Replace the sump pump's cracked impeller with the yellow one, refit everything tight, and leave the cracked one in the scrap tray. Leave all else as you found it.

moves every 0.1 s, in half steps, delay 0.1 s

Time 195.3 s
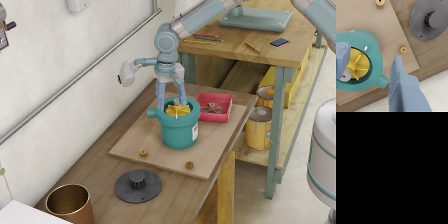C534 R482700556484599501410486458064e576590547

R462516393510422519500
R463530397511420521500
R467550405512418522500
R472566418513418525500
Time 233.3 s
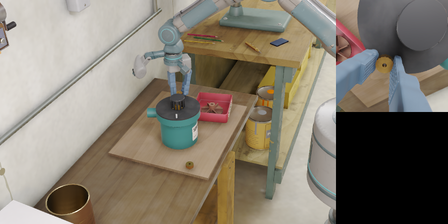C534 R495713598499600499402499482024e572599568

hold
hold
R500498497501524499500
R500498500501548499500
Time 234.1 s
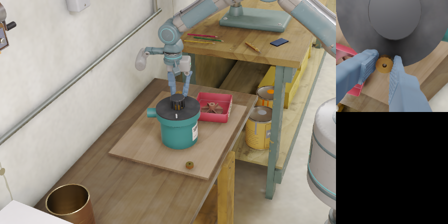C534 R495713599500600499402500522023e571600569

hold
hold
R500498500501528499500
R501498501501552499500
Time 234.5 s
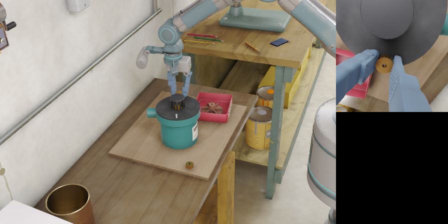C534 R495713600500600500404500527023e571600569

R502498504501564499500
R503498503500560500500
R501498501500540500500
R500498500500520500500
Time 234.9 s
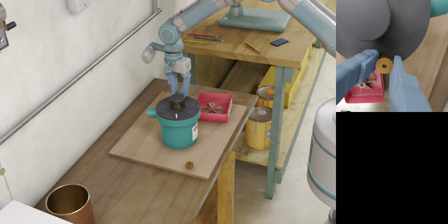C534 R495713600500600500420500560023e572600569

hold
hold
R497498500500506500510
R496498502500504500507
hold
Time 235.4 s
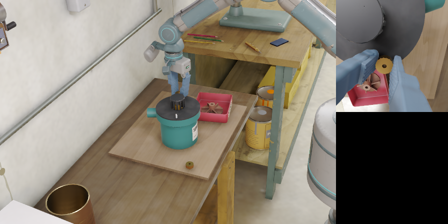C534 R495713601500600500424500565023e572600569

R496494502
R503480500
R503460500500502500504
R504436498500496500500
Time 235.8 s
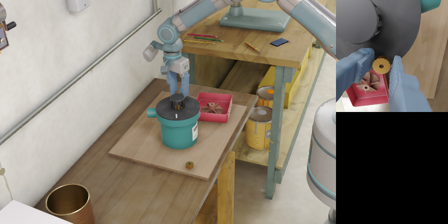C534 R494712601500600500425500566030e572600569

R505426488500484500500
R509436454500460500500
R514462416500438500500
R516482390500430500500
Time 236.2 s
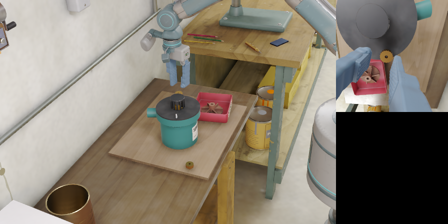C534 R495699597500600500417500556034e576594566

R515490387500430500500
R517494389500432500500
R518498390499432499500
R518506390499430499500
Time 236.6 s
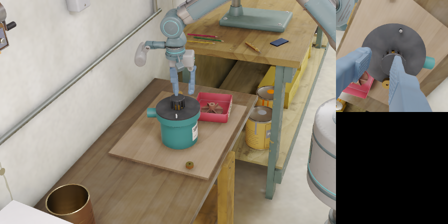C534 R498697575500600501400500509034e580587555

R517514391497426500500
R516532396497420500500
R516548404497414500500
R513570420499410499500
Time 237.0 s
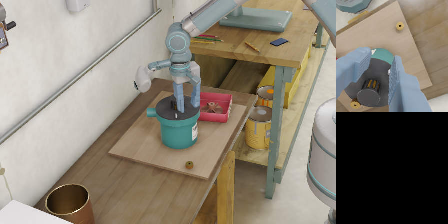C534 R501700552500600501410500456034e582585545

R512584436499410499500
R510598453497414500500
R508600467497420500500
R506596481497432500500
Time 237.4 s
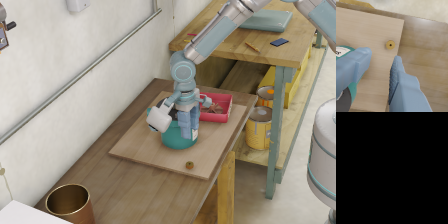C534 R503717537500600501454501411034e575590538

R504584490497442500500
R503562497499458501500
R503540500499474501500
R504518501500488500500
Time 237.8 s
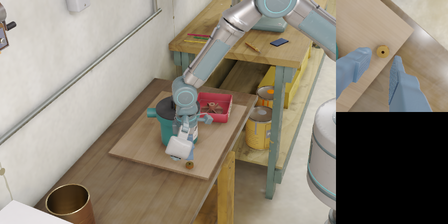C534 R503736535500600500496500400034e566599537

hold
hold
R503512503
R505528507
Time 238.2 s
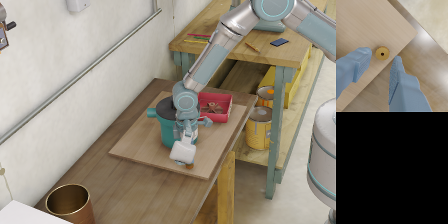C534 R503738535500600500501500400034e565601537

R505538507
R502536504
R503528503
R503518506499500501466
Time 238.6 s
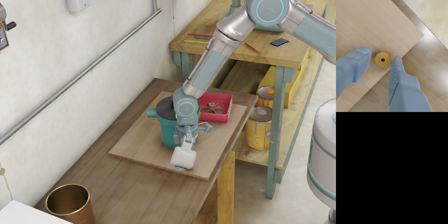C534 R504747536500600500501500400034e561606537

R503506506
hold
hold
R501498501
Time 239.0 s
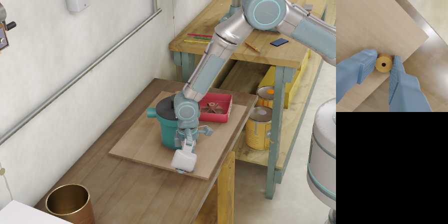C534 R504748536500600500501500400026e561607538

hold
hold
R503486503
R504472501500498500500
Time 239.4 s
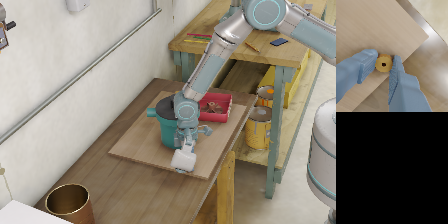C534 R504748536500600500501500400025e561607538

R503454500500484500500
R503440500500466500500
R500424503500440500500
R500414506500418500500
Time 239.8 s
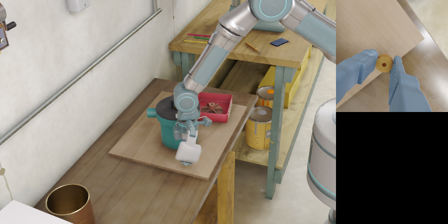C534 R504739536500600500518500402025e564602538

R501410511500404500500
R501410514500398500500
R498414520500396497500
R496420523500396497500
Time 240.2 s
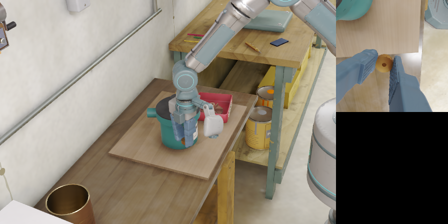C534 R503718539500600500582500443025e575590540

R493426532500396500500
R493432537500396500500
R494440546500396500500
R489448552500396500500
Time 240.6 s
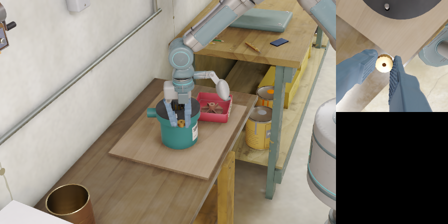C534 R502706545500600499600500506025e579587542

R488456562500396500500
R485464567500396500500
R487476569499406501500
R488486564500422503500
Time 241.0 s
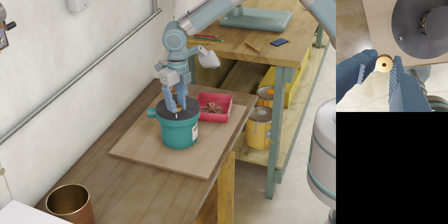C534 R498698558501600499570500572025e581586547

R491492549501444501500
R495494533501462501500
R498498517501482501500
hold
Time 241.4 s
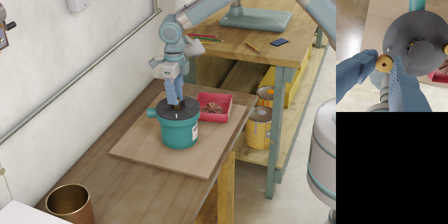C534 R496697568500600500538500592025e579587552

hold
R504496498500500500500
R503498500
R503510500
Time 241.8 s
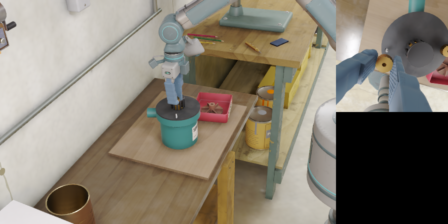C534 R496697568500600500538500592025e579587552

R503526500
R503538500
R501542499
R503534500
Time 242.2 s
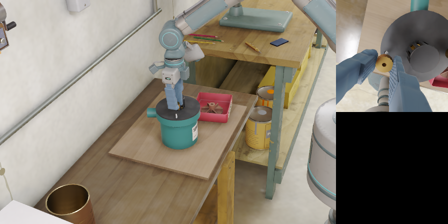C534 R496703568500600500538500592025e577589552

R503522500
R503512500
R503510500
R503510500
